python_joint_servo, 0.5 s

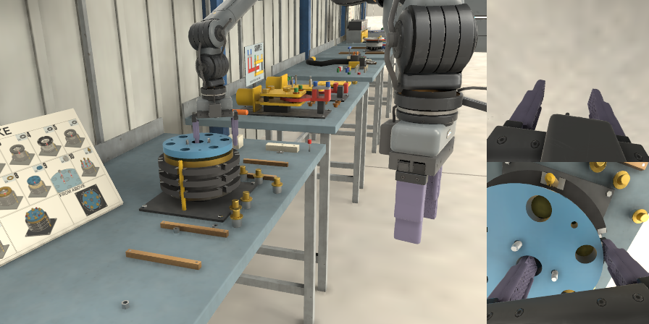R joints 74 111 -104 117 -61 -8 49, 196 -561 165, 0 0 -100, -70 71 0, 94. L joints 102 13 -118 67 -71 21 60, 600 129 274, 0 0 -100, -100 -9 0, 64. Torso joints 551. Base. Camera 1121 293 523, -73 -60 -32, -62 78 -3
right.servo_j([1.291, 1.938, -1.821, 2.046, -1.065, -0.137, 0.853])
right.gripper.move(0.094)
left.servo_j([1.788, 0.229, -2.063, 1.175, -1.236, 0.361, 1.044])
left.gripper.move(0.064)
torso.move(0.551)
base.move(0.000, 0.000, 0.000)

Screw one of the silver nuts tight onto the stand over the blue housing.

right.servo_j([1.293, 1.903, -1.687, 2.102, -1.184, -0.128, 0.853])
right.gripper.move(0.054)
left.servo_j([1.789, 0.229, -2.063, 1.173, -1.237, 0.362, 1.043])
